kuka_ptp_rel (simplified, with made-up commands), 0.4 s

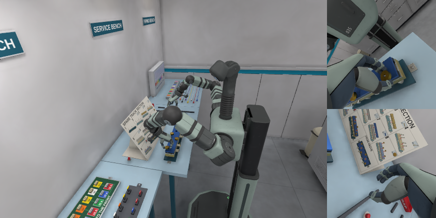R joints 165 82 39 113 71 -15 -81, 434 -370 146, 0 0 -100, 90 43 0, 32, tips 13 17 105, 20 61 105, 5 62 105, -8 34 55. L joints 134 4 33 95 3 -73 -139, 388 43 84, 0 0 -100, 96 27 0, 22, tips 14 -22 105, 20 -57 105, 6 -57 106, -9 -36 46. Torso joints 672. Base. Camera 143 886 842, 25 -84 -48, -97 -25 -6

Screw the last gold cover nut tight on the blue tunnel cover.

R: PTP_REL {A1 0.09, A2 0.20, A3 -0.02, A4 -0.13, A5 0.14, A6 -0.01, A7 -0.26}
R: GRIP(32.0)
L: PTP_REL {A1 0.65, A2 20.34, A3 7.24, A4 16.96, A5 6.40, A6 31.12, A7 36.37}
L: GRIP(30.7)
L: SET_thumb({thumb_x -0.5, thumb_y 3.8, thumb_z 0.0})
L: SET_index({index_x 0.1, index_y -4.8, index_z 0.1})
L: SET_middle({middle_x -0.1, middle_y -3.9, middle_z 0.1})
L: SET_ring({ring_x 0.0, ring_y 0.7, ring_z 5.9})
